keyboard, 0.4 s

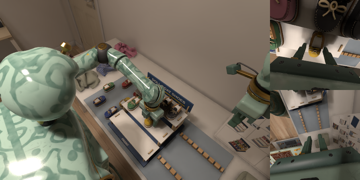R 289 389 214, 0 100 0, 75 0 66, 23. L 62 654 365, 0 100 0, 66 0 -75, 57. Base. Camera 799, -2 76 65, 100 2 0

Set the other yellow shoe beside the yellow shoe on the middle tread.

L> a3 r29 w4 x6
